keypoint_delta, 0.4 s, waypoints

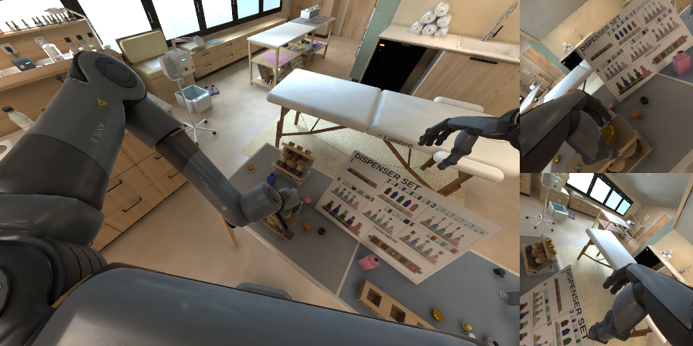R 468 333 324, 0 100 0, 9 0 100, 68, tips 17 4 124, 27 89 125, 6 89 125, -16 89 121. L 93 553 249, 1 100 -2, -72 0 -69, 40, tips 16 -18 123, 26 -75 124, 6 -75 125, -13 -41 66. Base. Camera 1581, 0 79 61, 100 0 0

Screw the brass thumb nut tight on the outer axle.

R501500500500501505499501496t500500500i500501500m500500500r500500500 L501500500544501481454500527t500500500i500500500m500500500r500500499 B500500501
